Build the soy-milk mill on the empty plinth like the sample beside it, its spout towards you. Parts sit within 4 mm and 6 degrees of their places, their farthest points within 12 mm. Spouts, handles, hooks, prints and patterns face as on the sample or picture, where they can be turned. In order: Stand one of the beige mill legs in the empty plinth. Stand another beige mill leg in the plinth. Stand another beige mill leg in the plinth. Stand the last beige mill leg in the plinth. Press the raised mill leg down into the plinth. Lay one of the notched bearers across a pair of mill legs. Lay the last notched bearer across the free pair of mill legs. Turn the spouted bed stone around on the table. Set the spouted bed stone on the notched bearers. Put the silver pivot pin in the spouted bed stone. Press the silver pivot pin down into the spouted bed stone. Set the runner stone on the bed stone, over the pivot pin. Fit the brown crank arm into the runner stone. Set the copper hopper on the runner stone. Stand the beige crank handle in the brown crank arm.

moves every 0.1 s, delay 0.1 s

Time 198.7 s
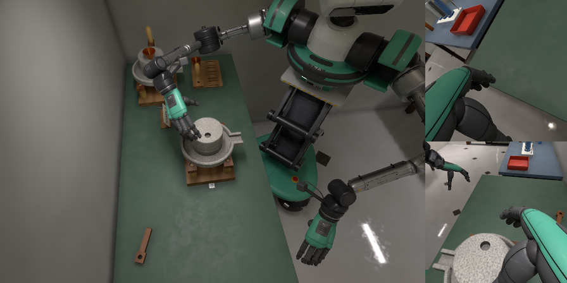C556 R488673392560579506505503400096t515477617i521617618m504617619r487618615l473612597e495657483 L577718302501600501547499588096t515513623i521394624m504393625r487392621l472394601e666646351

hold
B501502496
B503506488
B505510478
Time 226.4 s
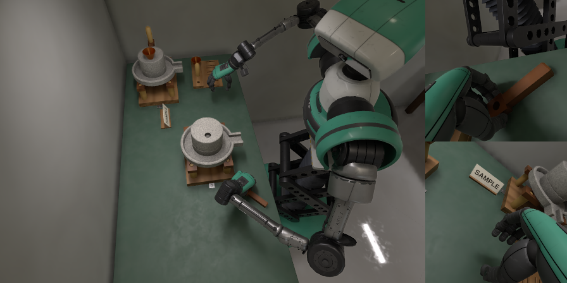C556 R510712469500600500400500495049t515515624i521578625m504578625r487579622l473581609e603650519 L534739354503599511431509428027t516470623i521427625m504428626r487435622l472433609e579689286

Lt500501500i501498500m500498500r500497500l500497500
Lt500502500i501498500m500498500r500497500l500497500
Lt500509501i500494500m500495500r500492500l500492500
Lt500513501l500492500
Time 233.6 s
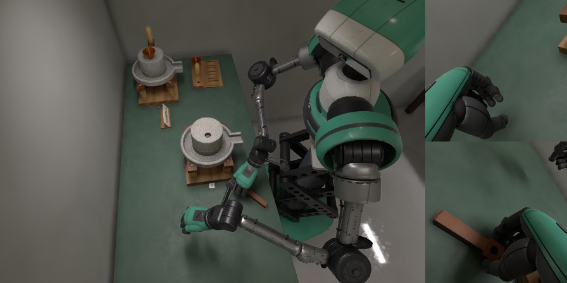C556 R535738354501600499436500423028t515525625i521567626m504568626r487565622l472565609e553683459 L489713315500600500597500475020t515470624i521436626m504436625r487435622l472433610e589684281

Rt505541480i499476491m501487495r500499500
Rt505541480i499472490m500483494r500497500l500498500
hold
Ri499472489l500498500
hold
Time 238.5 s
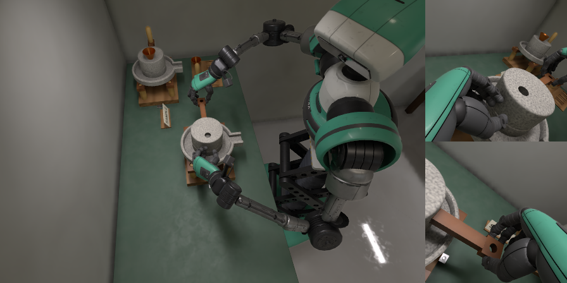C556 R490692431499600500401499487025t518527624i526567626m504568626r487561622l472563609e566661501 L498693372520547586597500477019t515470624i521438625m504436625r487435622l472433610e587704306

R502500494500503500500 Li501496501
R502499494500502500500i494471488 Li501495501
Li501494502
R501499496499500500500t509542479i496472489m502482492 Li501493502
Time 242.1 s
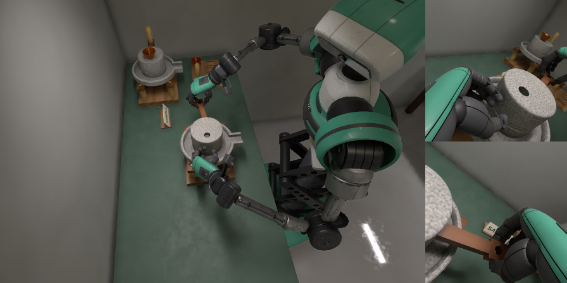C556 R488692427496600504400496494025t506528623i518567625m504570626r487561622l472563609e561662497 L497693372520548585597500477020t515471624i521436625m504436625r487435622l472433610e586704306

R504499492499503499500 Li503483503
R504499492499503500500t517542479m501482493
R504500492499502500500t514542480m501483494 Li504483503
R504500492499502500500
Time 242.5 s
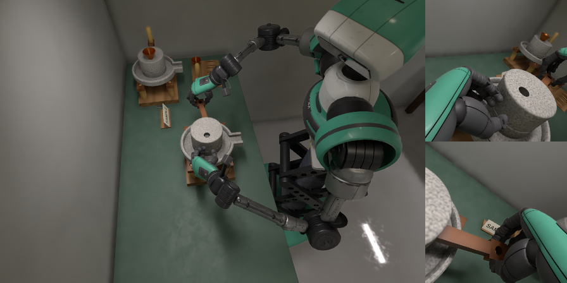C556 R489692427496600505400496499025t506528623i518567625m504570626r487562622l472563609e561662496 L497693372520548585597500477020t515471624i521436625m504436625r487435622l472433610e586704306

R504499492499502500500
R504499492499502500500
R504499491499502499500 Li503483503
R504499491499502499500
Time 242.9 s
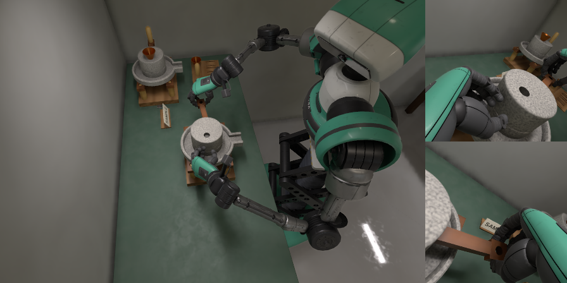C556 R490692427496600505400496503025t504529623i518567625m505570626r487562622l472563609e560663496 L497693372520548585597500477020t515471624i521436625m504436625r487435622l472433610e586704306

R504499491499502500500
R505499491499502500500
hold
hold
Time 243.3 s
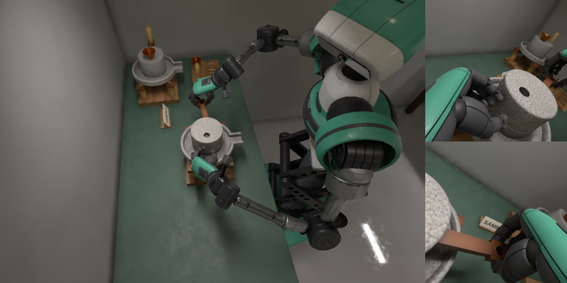C556 R490692427496600506400496508025t503529622i518566625m505571626r487563622l472563609e560663495 L497693372520548586597500477020t515471624i521436626m504436625r487435622l472433610e586704306

hold
R503499492499500499500 L502500508500504500500
R503499491499501500500 L501500508500505500500
R504500491499501500500 L500500509501506500500
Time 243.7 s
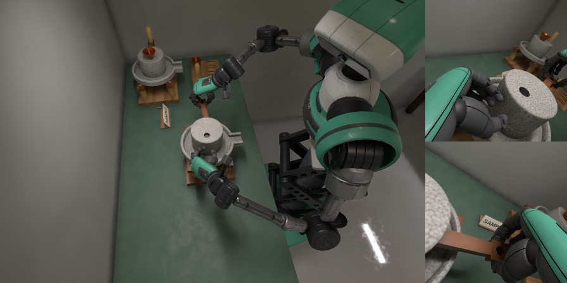C556 R491692427496600506401496510025t503529622i518566625m505571626r487563622l472563609e559663494 L496693372521548585597500476020t515471624i521436626m504436625r487435622l472433610e585704306

R504500491499501500500 L500500509501505500500
R504499491499502499500 L500500509501506500500i503482502
R504499490499502500500 L500500509500506500500
R505500490499502500500 L500500509500506500500
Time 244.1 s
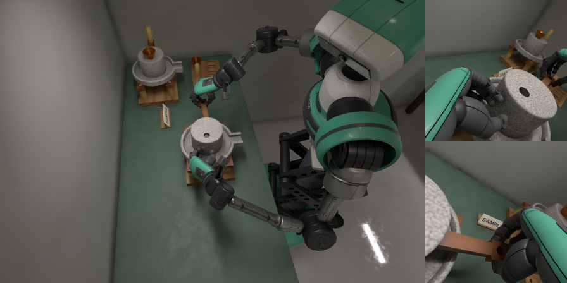C556 R491692427496600506401495514025t502529622i518566625m505571626r487564622l472563609e559663494 L496693372526548584595500470019t515471624i521438625m504436625r487435622l472433610e582703306

R505500490499502500500 Li503479503
R505500490499502499500 L502499508501503500500
R504499490499501499500 Li503477503
R504499490499501500500 Li503476503
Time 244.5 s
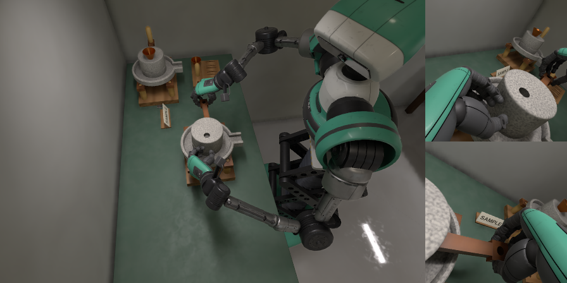C556 R492692426496600507402495519024t501529622i518566625m505571626r486564623l472563609e558664493 L495693372529548583594500467019t515471624i521439624m504436625r487435622l472433610e580703306

R504499490499502500500
R505499489499502500500 L503500508500502500500i504476503
R504499489499502500500 L503500508i504476503
R504500489499501500500 Li504476503
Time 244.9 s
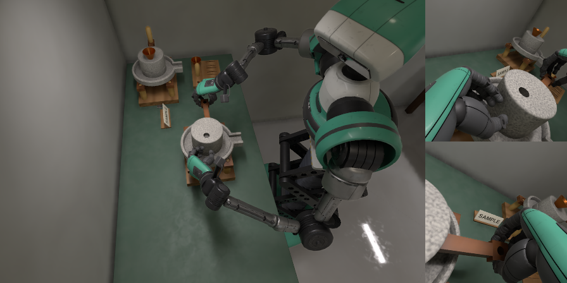C556 R493692426496600508403494523024t500530622i518566625m505571627r486565623l472563609e558664492 L495693372529548583594500467020t515471624i521437625m504436625r487435622l472433610e579703306

R504500489499501499500
R504499489499501499500e494498493 Li505476503
R504499489499501500500
R503499489499500500500
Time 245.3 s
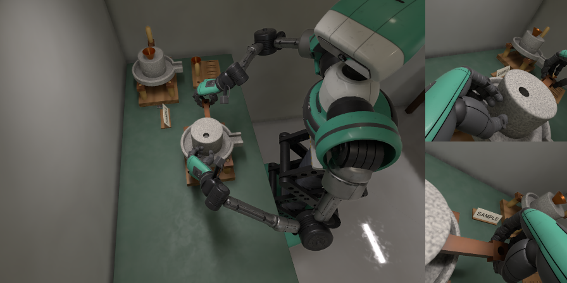C556 R494692426496600508404494527024t500530622i518566625m505571627r486565623l472563609e557664491 L495693372529548583594500467020t515471624i521436625m504436625r487435622l472433610e579703305

hold
hold
R502499489499500500500 L503500510501503499500i505478502
R503499488499501500500 L502500510501505499500
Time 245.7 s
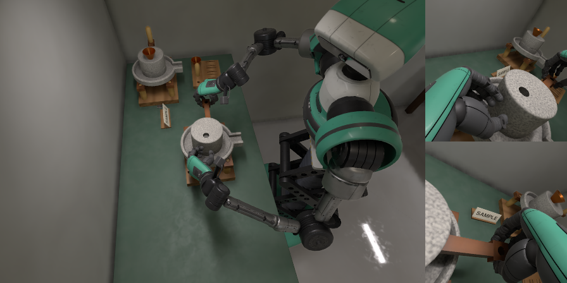C556 R494692426496600509404494528024t500530622i518566625m505571627r486565623l472563609e557664491 L495693372529548583594500467020t515471624i521435626m504436625r487435622l472433610e579703305

R503499488499501500500 L501500510501506500500
R503499488498501500500t520540481i502476491 L501500511500506500500
R503499488498501499500 L501499511500506500500i505478502
R503499488499502499500 L501499511501506500500
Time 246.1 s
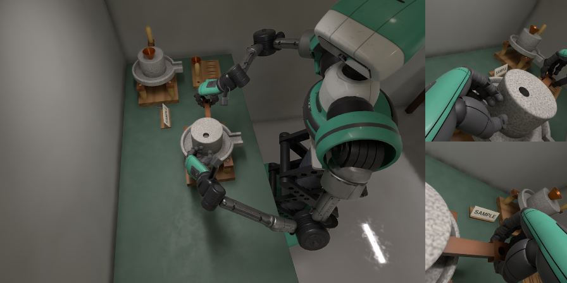C556 R495693426496599509406493532023t498530621i520565625m505572627r486566623l472563609e556664490 L494693372533548581593499463020t515471624i521436625m504436625r487435622l472433610e577702306

R503499488499502500500 L501500511501506500500
R503499487499501500500 L501499510501506500500
R503499487499501500500 L502499510
R503499487498501500500
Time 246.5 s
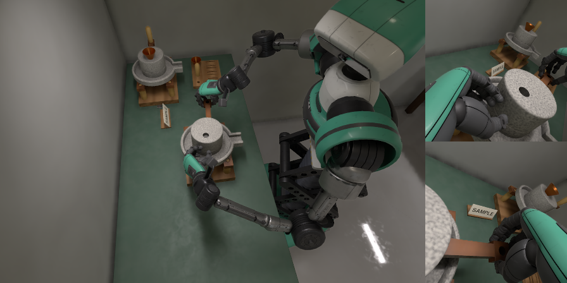C556 R496693426496599510407493537022t498531621i521564625m505572627r485567623l472563609e555665488 L493693372538548579590499457019t515471624i521438624m504436625r487435622l472433610e573701306

R503499488498502500500 Li505474504
R503499488499502499500
R503499488499501499500
R503499488499501500500 Li505473503
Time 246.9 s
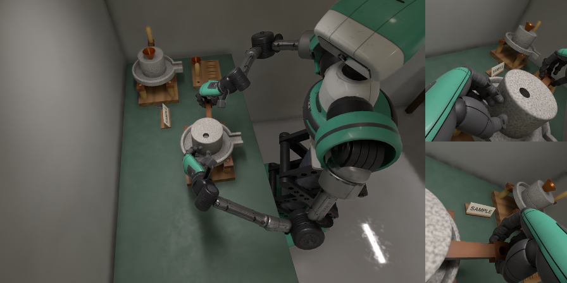C556 R496693425497599511409493541022t497531621i521564625m505572627r485568623l472563609e554665487 L492693372538548579590499457019t515471624i521439625m504436625r487435622l472433610e572701306

R504499487499501500500
R504499487499502500500 Li505472502
R503499487498502500500 Li505471502
R503499488498501500500 Li505471502
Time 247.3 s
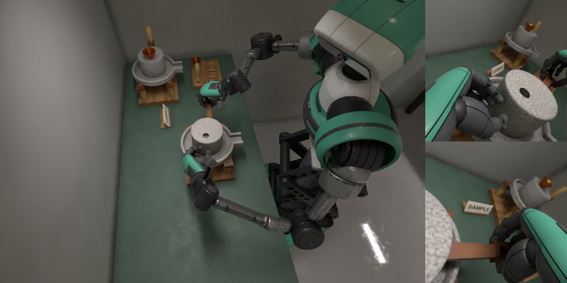C556 R497693425496599511412492546022t496532620i521564625m505573627r485569624l472563609e553666485 L492693372538548579591499457019t515471624i521438625m504436625r487435622l472433610e572701306

R503499488498501499500
R502499487499501499500 Li505471502
hold
R501498488t523538483
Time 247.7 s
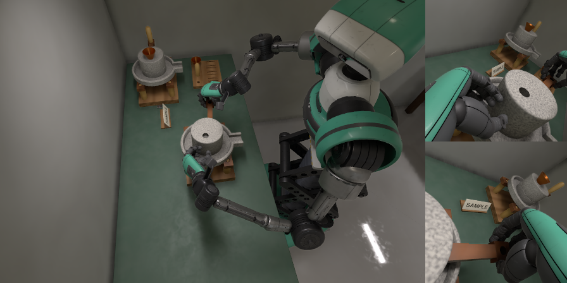C556 R498693425497599512413492549022t495532620i521564625m505573627r485570624l472563609e553666484 L492693372538548579591499458020t515471624i521436625m504436625r487435622l472433610e572701306

hold
hold
R501499488498500500500e495497494 L504500512501504500500i505473502
R502499487498501500500e494496493 L503500512501505500500i506474502
R502499487499501500500e492492493 L503500512501506500500
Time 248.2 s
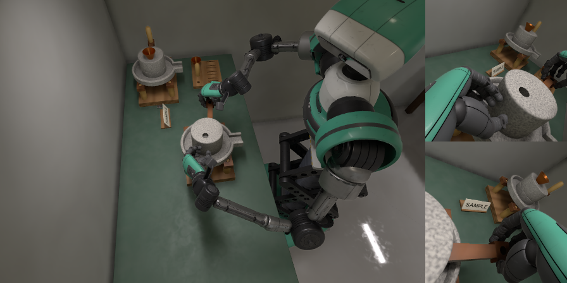C556 R498693425497599512414492550021t495532620i521564625m505573627r484570624l472563609e552665484 L492693372538548579590499457020t515471624i521436625m504436625r487435622l472433610e572701306

R501499487499501500500r504487496e491489494 L503500512501507500500i506474503
R501499487499501500500e491486494 L502500512501507500500i506474503
R502499486498501500500e491486494 L502499512501507501500i506475503
R502499486498501500500e491487493 L503500512501506500500
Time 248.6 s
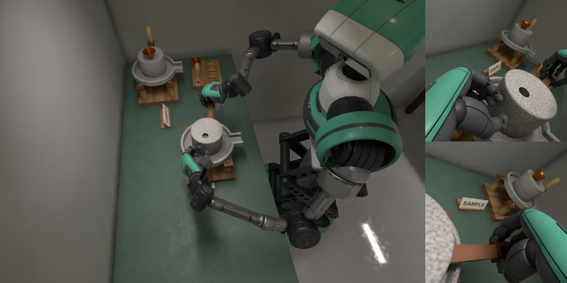C556 R498693424497599513416490554021t494532620i521563625m506573627r484570624l472563609e550661484 L491693372542548577588499452019t515471624i521437625m504436625r487435622l472433610e569700306

R502499486499501500500e491488492 L504500512501506500500i506473503
R502498486499501499500e491487491 Li506472503
R502498485498502499500e491487491 Li506471503
R502498485498502500500e491488490 L506499512
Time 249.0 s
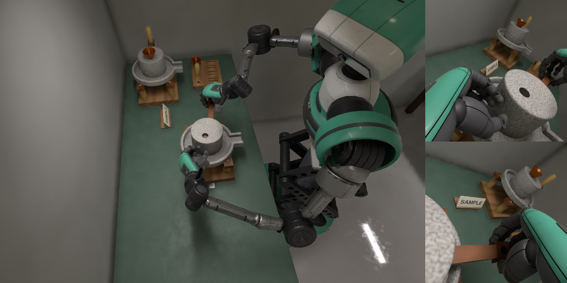C556 R499693424498599514418490557021t494532620i521563625m506573627r484571624l472563609e548656484 L490693372546548575586499448019t515471624i521439625m504436625r487435622l472433610e566699307

R502498485499501500500e492489490 Li506470502
R501499485499501500500t524537484r504487496e492489490 Li506469502
R501499486498501500500e492488489
R502498485498501500500e493490491
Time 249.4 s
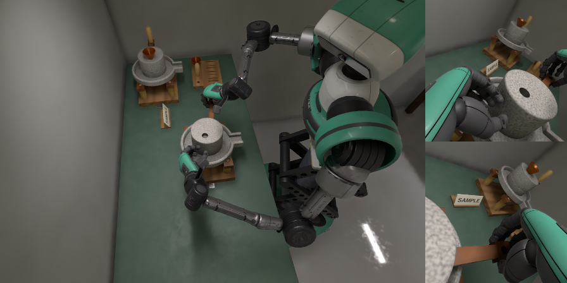C556 R500693424498599515421489561020t494533619i521563625m506574627r484572624l472563609e547651482 L490693372546548575586499448019t515471624i521438625m504436625r487435622l472433610e566699307

R502498485499501500500e493491489 Li506469502
R502499485499501500500e493492489
R501498486498501500500r504486496e493492489
R501498486e495495492 Li506469502
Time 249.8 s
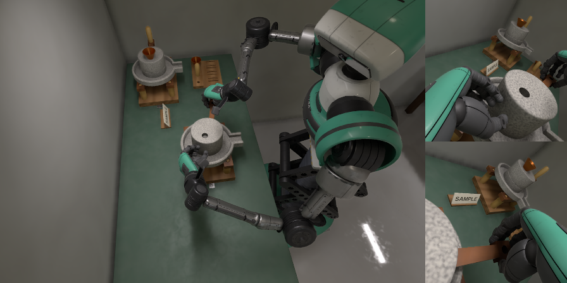C556 R501693423499599516424489564020t493534619i521563625m506574627r484574624l472563609e545647481 L490693372546548575586499448020t515471624i521437625m504436625r487435622l472433610e566699307

Li506470502
hold
Li506471502
hold
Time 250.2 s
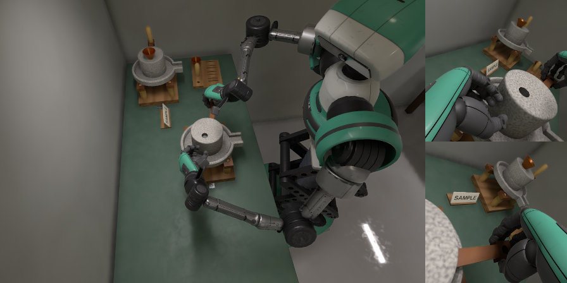C556 R501693423499599515425489566020t493534619i521563625m506574627r483574624l472563609e545646481 L490693372545548575586499449020t515471624i521436625m504436625r487435622l472433610e566699307

R499499486498499499500 L506500512501504500500
R500499486498501499500e494495489 L505500512501506500500i506472502
R500499486498501499500r505486496e494493489 L504500513501507500500
R500499486498501499500e494493490 L504500513501507500500
R500499486498501499500e494494489 L504500513501507500500
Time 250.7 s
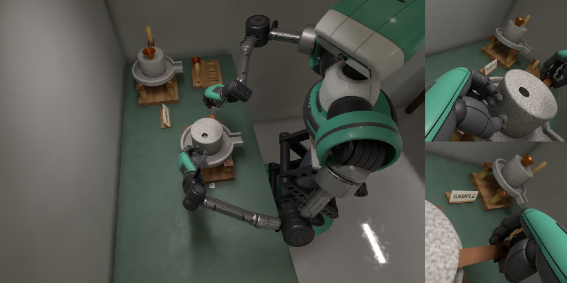C556 R501693423500599515427490568020t493534619i521563625m506575627r483575624l472563609e544644480 L490693372548548573584499446020t515471624i521436625m504436625r487435622l472433610e564698307

R500499486497501499500r505486496e495495490 L504499514501507500500
R500499485497501499500e495496490 L504499514501507500500i506472503
R501499485497501499500r505487496e495496489 L505499513501506500500
R501499485498501499500e495496490 Li507471503
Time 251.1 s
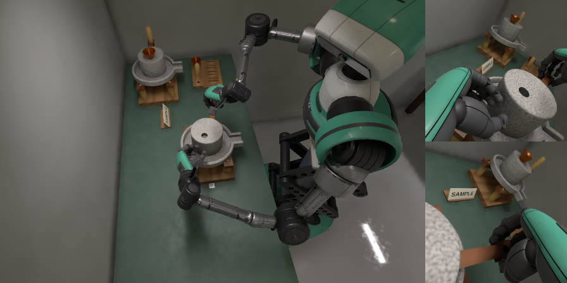C556 R502693422502599514430491571020t492535619i521563625m506575627r483577624l472563609e544642479 L489694373552548570581499441019t515471624i521438624m504436625r487435622l472433610e561697308

R500499486498502499500r505488496e495495489
R500499486497502499500e495496490
R501499486497501499500t526534485r506489497e495496489 Li507470502
R500499488498501499500i498482492r506491498e496496491 L507499512i507469502
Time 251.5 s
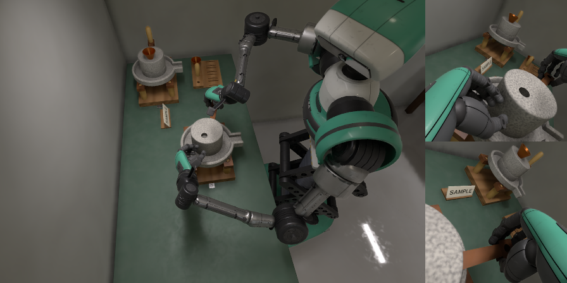C556 R502693421503599514433492574018t492536618i522560624m506577628r481581623l472563609e543641477 L489694373553548570580499440019t515471624i521438625m504436625r487435622l472433610e560697309

R500499488498502499500r506492498e496496490
R500499488497502499500e496497490 L507499512
R501500489498502499500t521533485i500483493m498474492r508495499l500497500e496497491
R501500491498501499500r508495499e497495493 Li506473502
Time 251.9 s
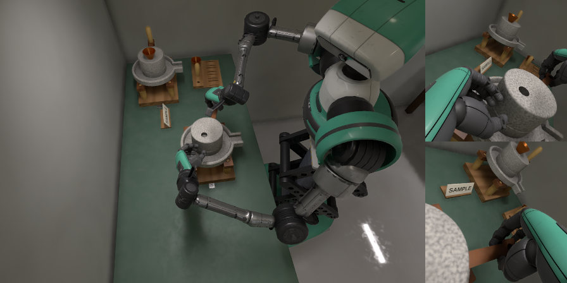C556 R503693420505599512436493577013t496539619i520557623m507575628r480590622l472563609e542639476 L489694373553548570580499440020t515471624i521435625m504436625r487435622l472433610e560697309

R500499491498501499500t522532485e497494493
Ri499484493r507494500e497496493 Li506474503
Rt522530486i499485493m499474491 Li506475503
R499499493t524529488i500487494m499477492 Li505477502
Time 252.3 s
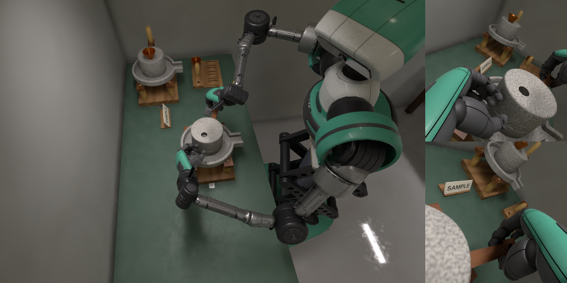C556 R503693419506599511439494579010t494539618i520555623m505575628r485593621l472560609e542637475 L489694373553548570580499440021t515471624i521433625m504436625r487435622l472433610e560697309

Rt524526490i500489495r501495500
Rt524522492i500491496m499479493 Li505479501
R499499494498501499500t524521493i499493497m500480493e498497494 L505500511501504500500i505480501
R500499493498503498500t524520494r500496500e497495492 L504500511501506500500
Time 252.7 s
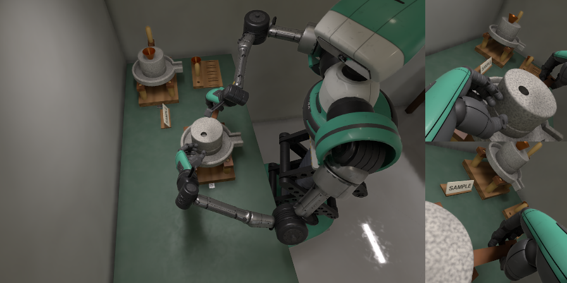C556 R503694419506599512438494578010t493539618i521554623m504574628r488588622l472560609e541637475 L489693373553548570580499440022t515471624i521433626m504436625r487435622l472433610e560697309

R500500494498504497500t522521494i499494498m500481494e497494491 L503500510500507500500i505481502
R499501495498504497500e497494491 L502499509500507500500
R499500495498504497500t520523493i499493497e497493491 L501499509500506500500i504482502
R500500494499505497500e497494491 L500499509501506500500i504482502
